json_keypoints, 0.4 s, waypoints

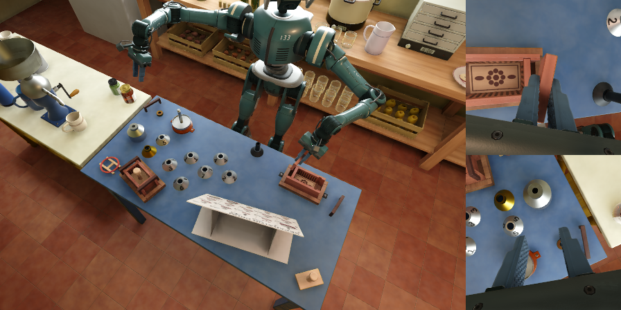R 540 -465 319, 39 -11 -91, -29 -96 -1, 37. L 505 339 174, 38 -26 -89, -26 -95 17, 11. Base. Camera 1164 370 1152, -47 -26 -85, -48 88 0
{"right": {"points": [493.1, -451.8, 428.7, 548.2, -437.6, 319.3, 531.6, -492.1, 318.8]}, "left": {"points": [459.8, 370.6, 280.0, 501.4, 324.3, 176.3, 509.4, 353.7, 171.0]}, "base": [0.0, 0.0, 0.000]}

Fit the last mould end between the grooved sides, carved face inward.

{"right": {"points": [493.2, -451.7, 428.7, 548.3, -437.6, 319.3, 531.7, -492.1, 318.8]}, "left": {"points": [462.4, 473.4, 273.0, 513.3, 436.3, 169.9, 514.4, 463.0, 164.5]}}
